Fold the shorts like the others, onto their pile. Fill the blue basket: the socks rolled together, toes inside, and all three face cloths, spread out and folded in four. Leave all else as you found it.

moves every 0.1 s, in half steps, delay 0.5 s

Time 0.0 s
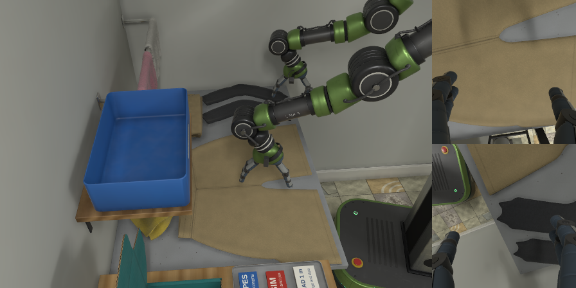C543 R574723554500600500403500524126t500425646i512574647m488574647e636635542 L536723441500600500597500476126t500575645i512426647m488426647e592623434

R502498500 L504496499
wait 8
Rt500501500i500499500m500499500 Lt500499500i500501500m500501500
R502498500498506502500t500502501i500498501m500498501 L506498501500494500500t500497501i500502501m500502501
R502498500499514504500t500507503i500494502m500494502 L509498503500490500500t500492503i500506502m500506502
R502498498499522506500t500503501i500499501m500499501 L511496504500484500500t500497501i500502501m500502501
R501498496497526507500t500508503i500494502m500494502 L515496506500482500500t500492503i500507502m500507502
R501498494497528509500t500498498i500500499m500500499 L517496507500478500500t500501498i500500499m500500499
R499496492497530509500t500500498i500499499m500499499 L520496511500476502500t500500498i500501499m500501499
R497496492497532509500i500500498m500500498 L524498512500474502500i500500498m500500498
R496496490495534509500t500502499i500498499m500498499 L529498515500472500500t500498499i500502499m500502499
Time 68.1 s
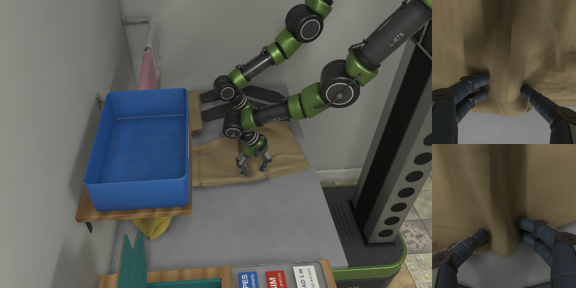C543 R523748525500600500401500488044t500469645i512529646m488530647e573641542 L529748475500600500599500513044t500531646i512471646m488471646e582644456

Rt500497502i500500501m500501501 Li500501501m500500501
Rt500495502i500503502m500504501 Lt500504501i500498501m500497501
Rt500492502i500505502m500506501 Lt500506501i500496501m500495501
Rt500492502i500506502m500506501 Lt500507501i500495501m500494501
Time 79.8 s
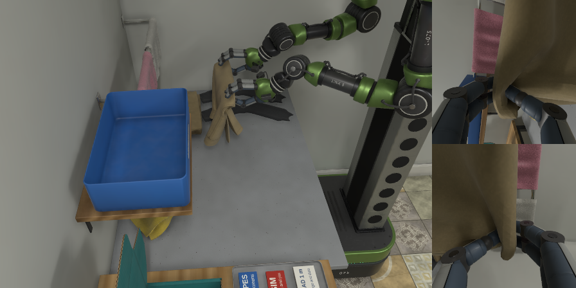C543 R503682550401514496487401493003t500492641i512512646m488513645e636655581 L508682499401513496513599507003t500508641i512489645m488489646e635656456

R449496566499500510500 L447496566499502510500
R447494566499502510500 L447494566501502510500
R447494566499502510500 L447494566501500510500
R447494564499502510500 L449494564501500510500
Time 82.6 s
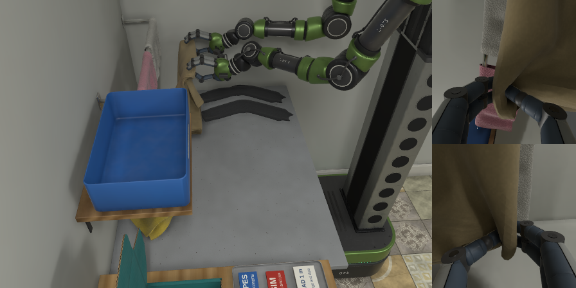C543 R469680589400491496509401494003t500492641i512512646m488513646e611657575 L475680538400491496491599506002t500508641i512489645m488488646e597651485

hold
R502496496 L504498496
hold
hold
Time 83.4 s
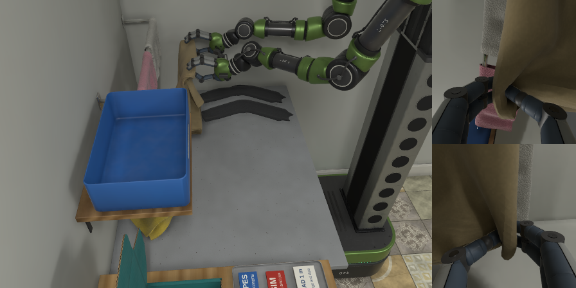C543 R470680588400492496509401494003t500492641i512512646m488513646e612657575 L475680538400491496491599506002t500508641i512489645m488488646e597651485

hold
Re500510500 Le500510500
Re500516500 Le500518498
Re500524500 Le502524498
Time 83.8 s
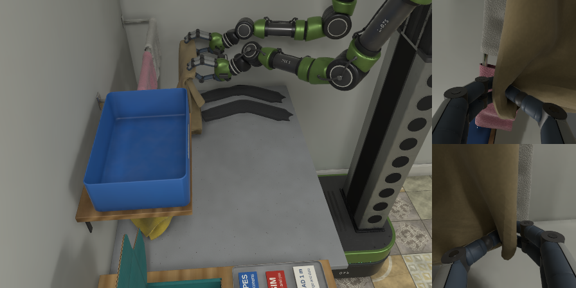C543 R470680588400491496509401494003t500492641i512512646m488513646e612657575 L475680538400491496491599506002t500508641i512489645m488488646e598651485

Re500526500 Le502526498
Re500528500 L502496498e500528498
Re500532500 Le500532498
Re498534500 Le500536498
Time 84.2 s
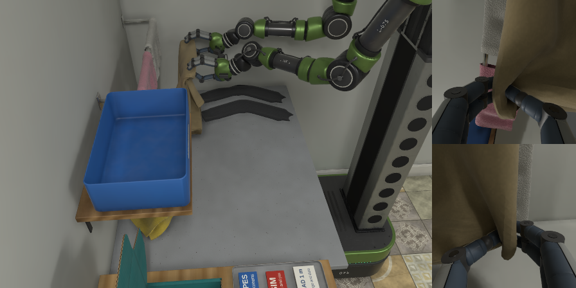C543 R470680588400492496509401494003t500492641i512512646m488513646e612658575 L475680538400492496491599506002t500508641i512489645m488488646e598652484

Re498538500 L502496498e500540498
Re498542500 Le500542500
Re496546500 Le500546500
Re496548500 Le500548500
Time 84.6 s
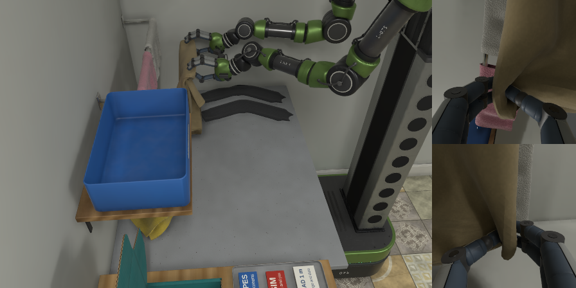C543 R470680588400492496509401494003t500492641i512512646m488513646e612662575 L475680538400492496491599506002t500508641i512489645m488488646e598657484

Re494552501 Le498550500
R502494500e492554501 Le498552502
Re492554501 Le496554502
Re490554501 Le494554505
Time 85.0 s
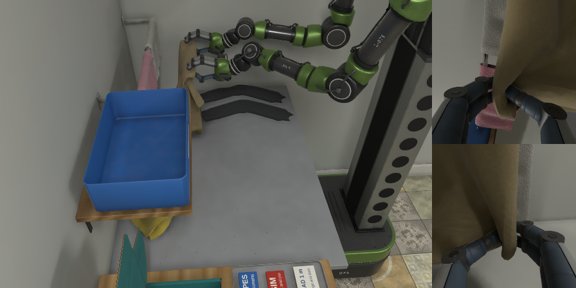C543 R470680588400492496509401494003t500492641i512512646m488513646e612668575 L475680538400492496491599507002t500508641i512489645m488488646e599664484

R502496498e490554501 Le494552505
Re488554501 L502496498e492552505
Re486554502 Le493552507
Re484554502 Le491552507
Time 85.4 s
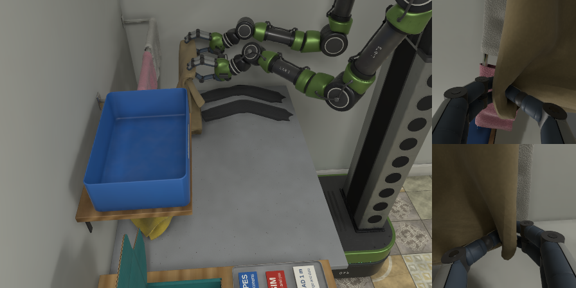C543 R470680588400492496509401494003t500492641i512512646m488513646e612677575 L475680538400492496491599506002t500508641i512489645m488488646e599672484

Re484554502 Le491552507
Re482554502 Le489550509
Re480554502 Le489550509
Re480554504 Le489550509
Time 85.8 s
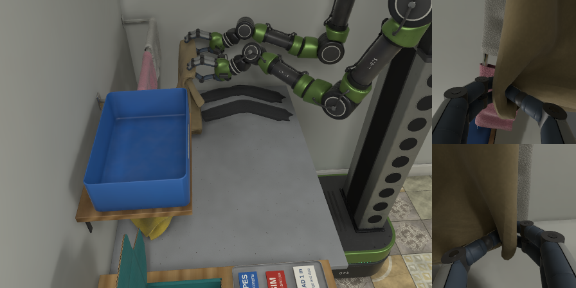C543 R470680588400492496509401494003t500492641i512512646m488513646e610686576 L475680538400492496491599506002t500508641i512489645m488488646e598681484

Re478554504 Le487550509
Re476554505 Le487550511
Re474554505 Le485548512
Re474552505 Le485548512
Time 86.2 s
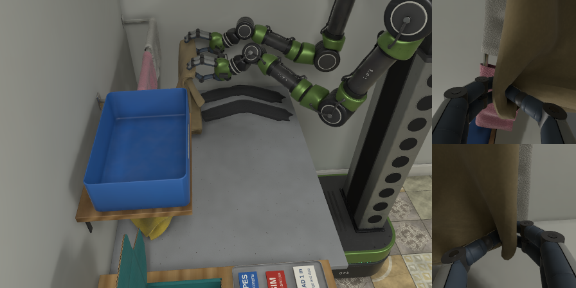C543 R470680588400491496509401494003t500492641i512512646m488513646e608694576 L475680538400492496491599506002t500508641i512489645m488488646e596689485

Re472550505 Le483546514
Re472550505 Le483546514
Re470550505 Le483546514
R502498498e468550505 Le481546514
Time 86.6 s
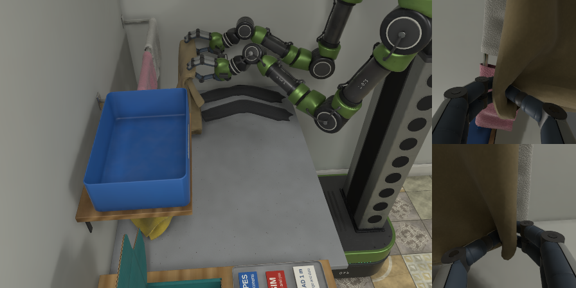C543 R470680588400492496509401494003t500492641i512512646m488513646e604703577 L475680538400492496491599506002t500508641i512489645m488488646e595697487

Re466550506 Le482544516
Re468544505 L502498498e481540514
Re472538505 Le483534512
R504498500e476532505 L504500498e487528511
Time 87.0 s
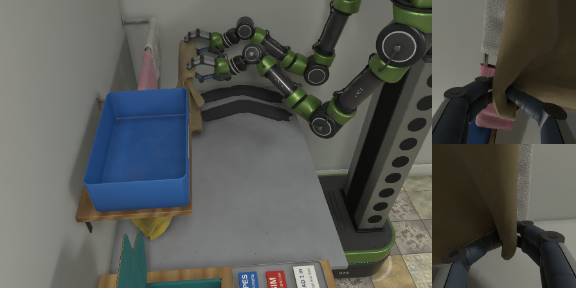C543 R470680588400492496509401494003t500492641i512512646m488513646e600711577 L475680538400491496491599506002t500508641i512489645m488488646e592704489

Re480526502 Le489524509
Re482522502 Le491520507
Re484518502 Le491516507
R502498498
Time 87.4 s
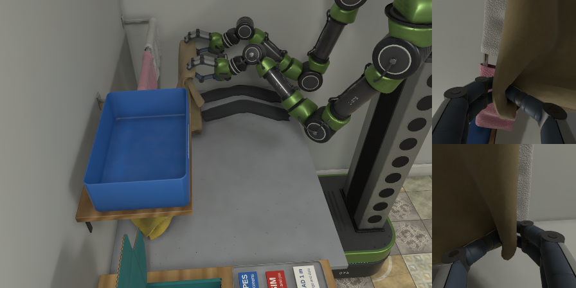C543 R470680588400492496509401494003t500492641i512512646m488513646e595719578 L475680538400492496491599506002t500508641i512489645m488488646e589711491

Re490512501 Le492510505
hold
hold
hold
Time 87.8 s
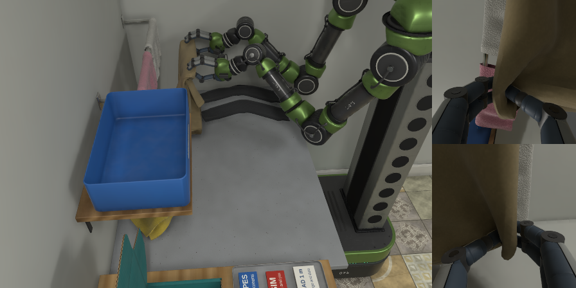C543 R470680588400492496509401494003t500492641i512512646m488513646e592722579 L475680538400491496491599506002t500508641i512489645m488488646e588715493

hold
E499499
E496485
E492463
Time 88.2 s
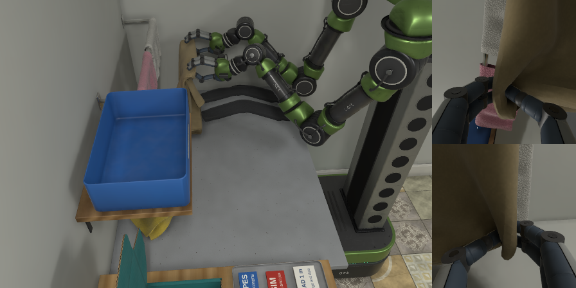C543 R470680588400491496509401494003t500492641i512512646m488513646e591724579 L475680538400491496491599506002t500508641i512489645m488488646e587716493

E488445
E489445
hold
hold
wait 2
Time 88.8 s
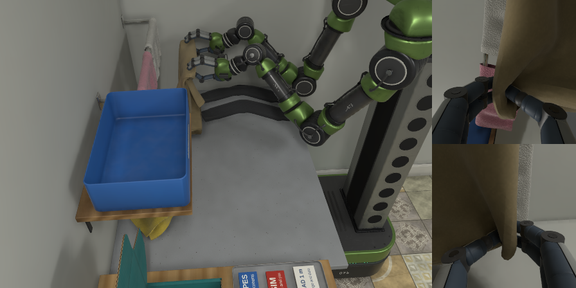C543 R470680588400491496509401494003t500492641i512512646m488513646e591724579 L475680538400491496491599506002t500508641i512489645m488488646e587716493

hold
hold
hold
R495504497501500504500 L497504496501500504500
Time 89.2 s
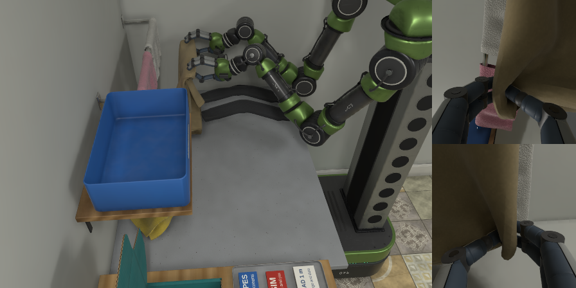C543 R470680588400491496509401494003t500492641i512512646m488513646e591724579 L475680538400491496491599506002t500508641i512489645m488488646e587716493

R489512496499500508500 L489512496499500508500
R479524495500500514500 L479524495500500514500
R469532495501500516500 L468532493499500516500
R458540493501500518500 L458540493499500518500
R452544491499502520500 L452546491499500520500
R450546490499502520500 L450548492499500520500
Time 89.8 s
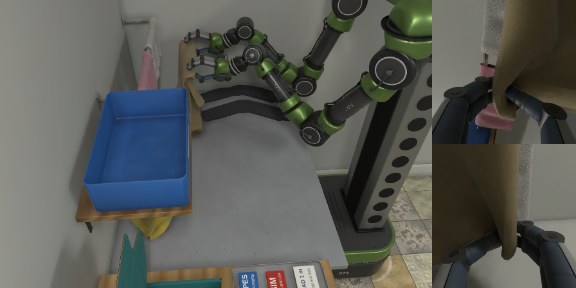C543 R469681588401490496510401494003t500492641i512512646m488513646e592724579 L475681538401490496490599506002t500508641i512489645m488488646e587716493

R450544492499500520500 L450544490499500520500
R452540491499500518500 L452540490501500518500
R452536493501500516500 L452534491501502516500
R452532493500500514500 L452532491500502514500
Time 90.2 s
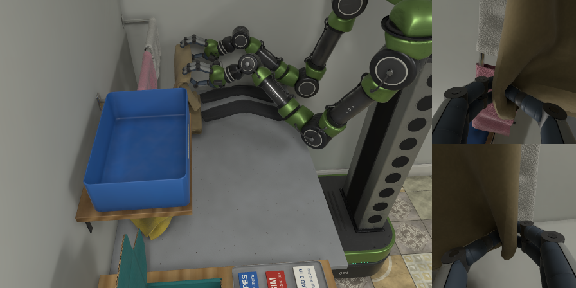C543 R463687587402481496520402494003t500492641i512512646m488513646e594725578 L468687537402481496480598506002t500508641i512489645m488488646e588717491

R450530492500500514500 L450532492498502514500
R448528492500500514500 L448530492498500512500
R446526492500500512500 L446526490500500512500
R446520492500500512500 L446520492500500512500
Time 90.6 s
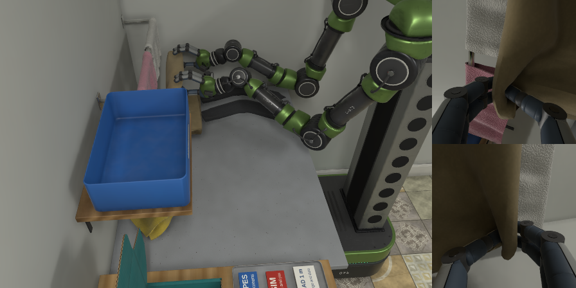C543 R454694586405471496530405494003t500492641i512512646m488513646e593725577 L460693536405470495470595506002t500508641i512489645m488488646e586717489

R446512492500500510500 L446512490500500510500
R444504491499500508500 L444506491499500508500
R440496491 L440498489
R436490490 L438492490
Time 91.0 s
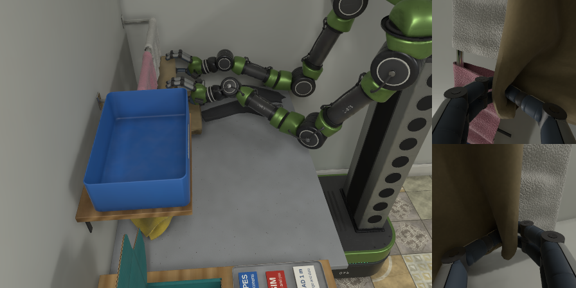C543 R446698585407463496537407494003t500492641i512512646m488513646e588723577 L451698535407463496463593505002t500508641i512489645m488488646e582715490

R436486490500500502500 L435488488500500502500
R440484491500500502500 L440484489
R446480492 L446480490500500502500
R454478493500500502500 L456476491
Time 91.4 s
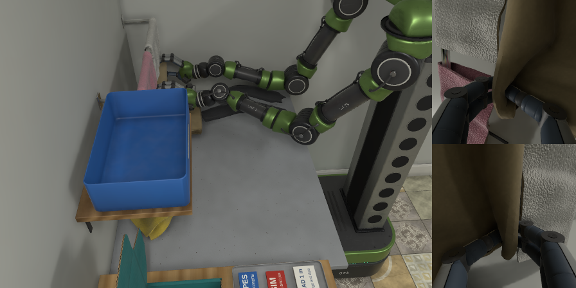C543 R436700584409459496541409495003t500492641i512512646m488513646e580720578 L442700534409459496458591505002t500508641i512489645m488488646e575710492

R463474494500500502500 L462474492500500502500
R469470495 L468470493
R471464495500500502500 L470466493500500502500
R471462495501500504500 L472462492501502504500
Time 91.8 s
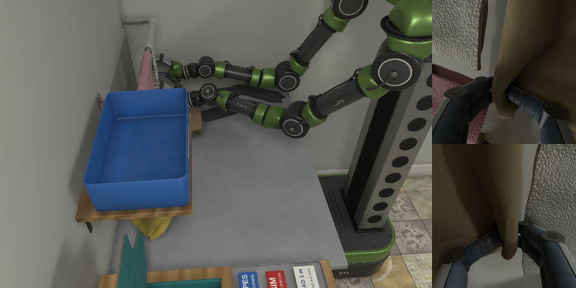C543 R426698583409458496542410495003t500492641i512512646m488513646e570715578 L431698532409458496458590505002t500508641i512489646m488488646e566704493

R473460494 L472460492
R475458494 L477458494
R479458495500500502500 L479458495500500502500
R483462495 L483462495
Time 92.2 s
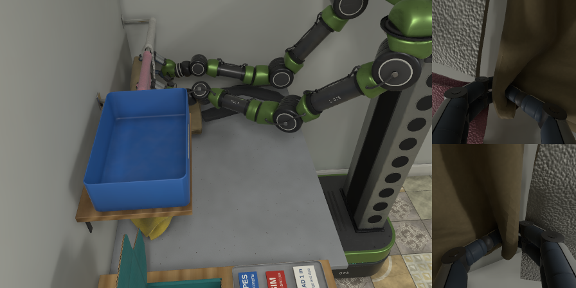C543 R420694582410457496543410495003t500492641i512512646m488513646e564711578 L425694532410457496457590505002t500508641i512489646m488488646e561699495

R487468496500500502500 L487466494500500502500
R489472498 L491472495
R493478497 L495480497498500502500
R498486498500500502500 L497488496
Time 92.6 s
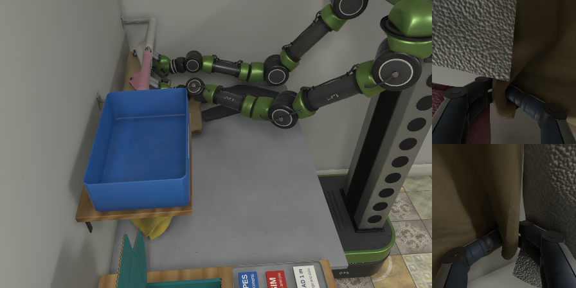C543 R415688582410456496545411495003t500492641i512512646m488513646e559707578 L421688531410456496456589505002t500508641i512489646m488488646e557695495

hold
L501494496500500502500
hold
hold
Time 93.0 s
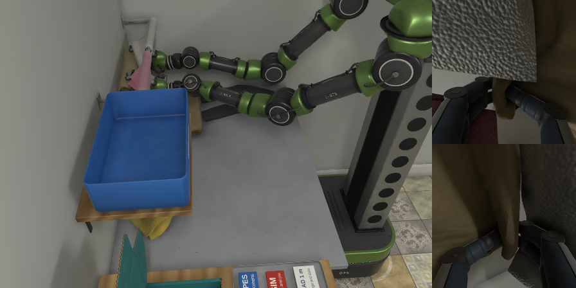C543 R413684581411455496545411495003t500492641i512512646m488513646e557705578 L418684531411455496455589505002t500508641i512489646m488488646e555692495

L504496497
hold
hold
R502500498 L504500497
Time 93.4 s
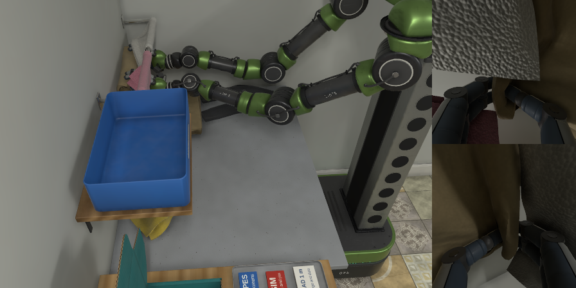C543 R413683581411455496546411495003t500492641i512512646m488513646e556705578 L418684531411454496454589505002t500508641i512489646m488488646e555692495

R502504498500500500500 L504504497
R502512498500500498500 L504510497502500498500
R504518497 L504516497
R504524497500500498500 L504522497499500496500
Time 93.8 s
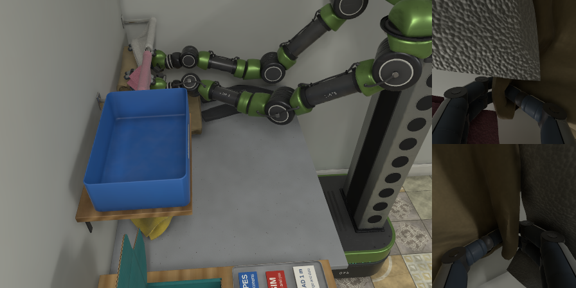C543 R413683581411455496546411495003t500492641i512512646m488513646e556705578 L418684531411454496454589505002t500508641i512489646m488488646e555692495

R504528499500500498500 L504528497499500496500
R502530500501500496500 L504530497
R502530500 L504530497502500498500
R506530499501500496500 L506528497501500496500
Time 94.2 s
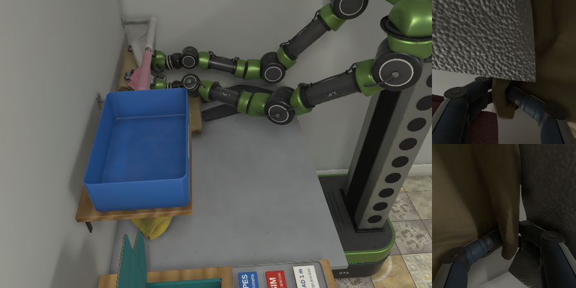C543 R412685581411455496545411495003t500492641i512512646m488513646e556705578 L418685531411455496455589505002t500508641i512489646m488488646e555692495

R510528498499500496500 L510528496
R516528499499500494500 L516528497499500494500
R520526499 L522528498499500494500
R524528500501500494500 L526528498501500494500
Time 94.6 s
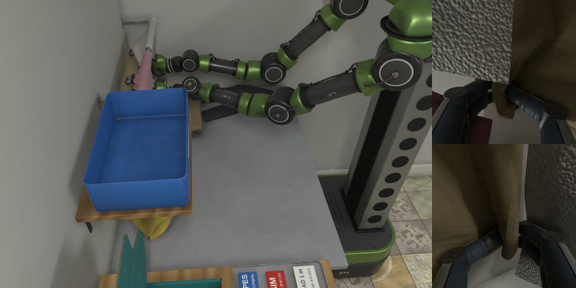C543 R413690581410457496543410495003t500492641i512512646m488513646e557706578 L418691531410457496457590505002t500508641i512489646m488488646e555691496

R526530500501500494500 L530530499501500494500
R531534501502500489500 L533532501501500492500
R533532501502500488500 L535534501500500488500
R537536502501500484500 L537536502502500486500
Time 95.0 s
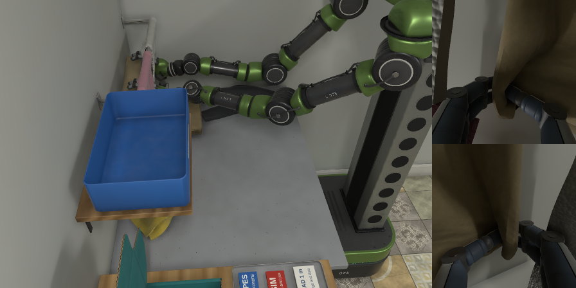C543 R414696582409460496541409495003t500492641i512512646m488513646e559707578 L419696531409460496460591505002t500508641i512489646m488488646e556693495

R541536504501502484500 L541538502501500482500
R545540505501502482500 L545540503503500481500
R547540505501500482500 L547542503503500479500
R549542504501500480500 L549542504503500479500
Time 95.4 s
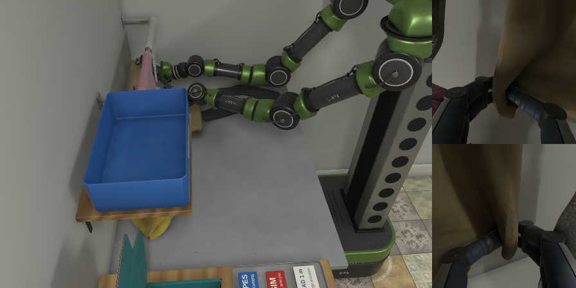C543 R418701582407465496536407494003t500492641i512512646m488513646e563711578 L424701531407464496464593505002t500508641i512489645m488488646e560698494

R549542504501500480500t500515493 L551540504501500480500
R550540506502500477500 L552540506500500478500
R550540506502500477500 L551540504500500478500
R549538504502500477500 L549538504502500477500
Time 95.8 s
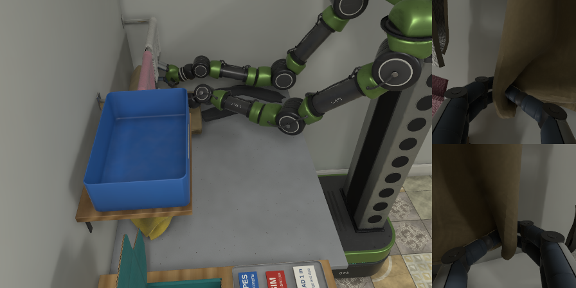C543 R425708583403474496526404494003t500492641i512512646m488513646e570715578 L430708532403474496474596506002t500508641i512489645m488488646e566704493

R547536505502500477500 L547538505502500477500
R547534505502500475500 L545534505502500475500
R545532505502500475500 L545532503502500475500
R545532503502500473500 L545530503502500473500
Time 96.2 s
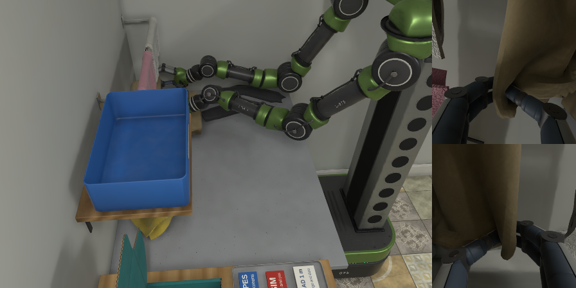C543 R433715584401486496514401493003t500492641i512512646m488513646e576718578 L438715533401486496486599507002t500508641i512489645m488488646e572708492

R543532503501500471500 L545532503501500471500
R543530503501500469500 L543530503501500471500
R543530503501500469500 L543530503503500469500m500516493
R541528504501500469500 L541530504503500469500
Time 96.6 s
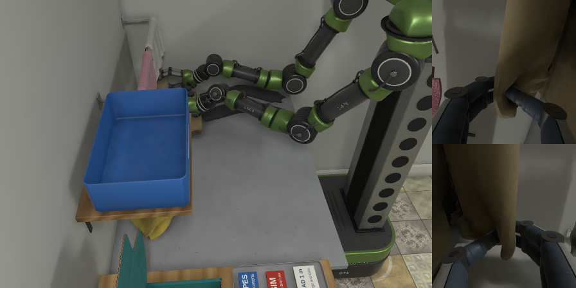C543 R440722585400500496501400492003t500492642i512512646m488513646e581720578 L445722534400500496499600508003t500509642i512489645m488489646e576711491

R541526504501500471500 L541528504503500469500
R539526504501500471500i500484493 L539526504501500469500t500484492
R537524504503500471500 L539524502501500471500
R535522503503500471500 L535522503501500471500
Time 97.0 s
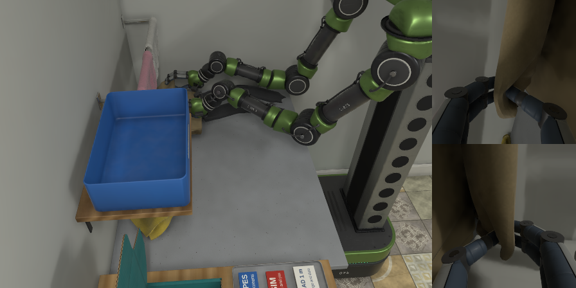C543 R447728585401516496485402491003t500492642i512511646m488512646e583721578 L452728535401515496515598509003t500509642i512490645m488489646e578713491

R533518503501500471500 L533520503502500473500
R531518503502500473500 L531518503502500473500
R531516503500500476500 L531518503502500475500
R529516503500500478500 L531516501502500477500
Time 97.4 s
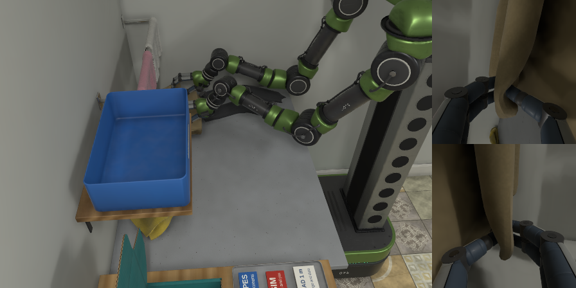C543 R453733586405532496469405490003t500491642i512511645m488512645e584721578 L459733536405532496532594510003t500509642i512490645m488489646e578713491

R529516501500500478500i500484493 L529518501500500478500
R527514502501500480500 L527516502501500480500
R523512502501500480500 L525516502501500480500
R519510503501500482500 L518514501501500484500
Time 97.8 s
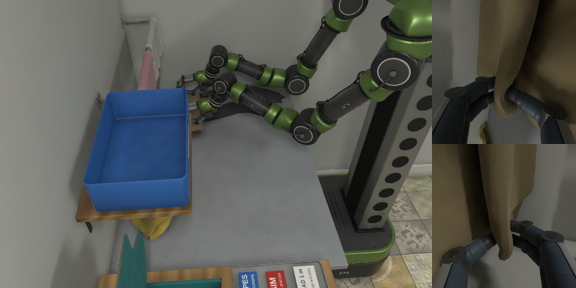C543 R458737587411546496455411489003t500491642i512511645m488512645e582721578 L464736536411546496545589510003t500509642i512490645m488489646e578712492

R512508502501500484500 L514510500500500486500m500516493
R510506500 L510508498500500490500
hold
Rt500517491
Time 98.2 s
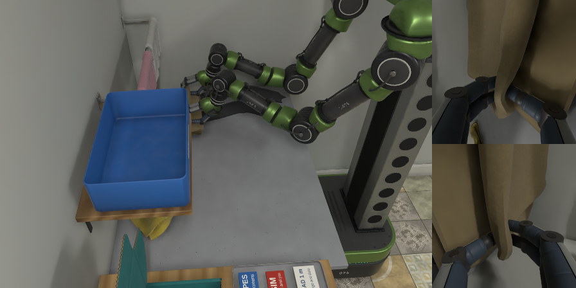C543 R462739587417556497445417489003t500491642i512511645m488512645e581720578 L468739537417556497555583511003t500509642i512490645m488489646e576711492

hold
hold
hold
R506502499 L506502499
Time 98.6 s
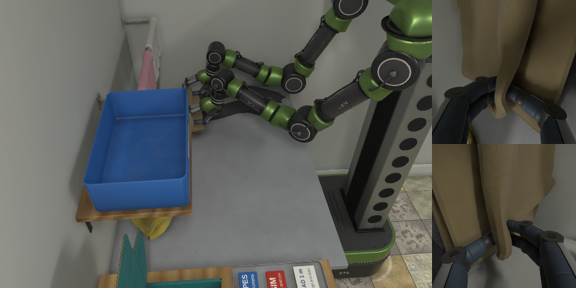C543 R464740588421561497440421489003t500491642i512511645m488512645e579719578 L469740537421561497561579511003t500509642i512490645m488489646e575710493

R510502500 L510502498
R518502499 L516502499
R522502500 L520500499
R522500500 L520500499
R520500499t500516492m500485494 L516500499t500484492i500515494m500515493
R514498498t500515493i500485494m500486495 L512500498t500485493i500514494m500514494
R508496499t500512494i500488495m500488496 L506498497t500486494i500513495m500513495
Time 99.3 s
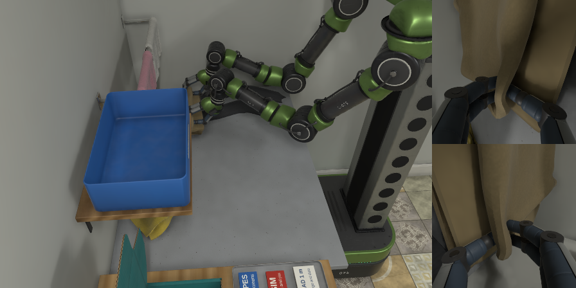C543 R464740588421561497439421489003t500491642i512511645m488512645e580720578 L470740537421562497561578512003t500509642i512490645m488489646e576711493

R502496498t500508497i500491497m500492498 L502498498t500490496i500509496m500509496
R500494498t500507498i500492498m500493498 L500496498t500501500i500500499m500501499
R498492498t500504499i500495498m500496498 L497494496t500507502i500495501m500495501
R498490498t500497501i500502500m500502500 L495492497t500510503i500493501m500493501
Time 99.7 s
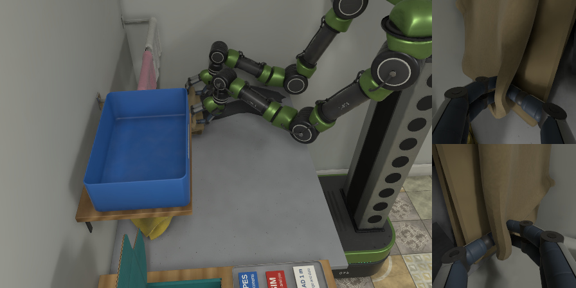C543 R467740588421561497439421489003t500491643i512511645m488512645e582721578 L473740537421562497561578511003t500509642i512490645m488489646e577712492

R495490497t500490502i500508501m500507501 L495492497t500512503i500491502m500491501
R493490497t500492502i500506501m500505501 L495492497t500511502i500494501m500494500
R493490497t500487501i500510500m500509501 L495492497t500513501i500494500m500495500
R493490497t500491501i500504500m500504500 L495492497t500512501i500497500
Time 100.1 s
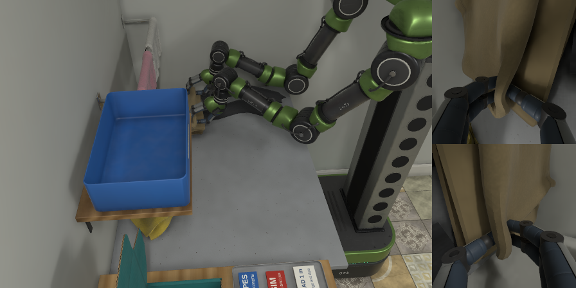C543 R468740588421561497439421489005t500490643i512511646m488512646e582721578 L473739537421562497561578511005t500510643i512488645m488488646e577712492

R495492497t500486501i500507500m500507500 L495494497t500514501i500495500m500495500
R495492497t500489501i500503500m500504500 L495494497t500513501i500496500
Rt500486500i500507500m500507500 L495496497t500515500i500494500m500494500
R498496498i500504500m500504500 L498496498t500514500
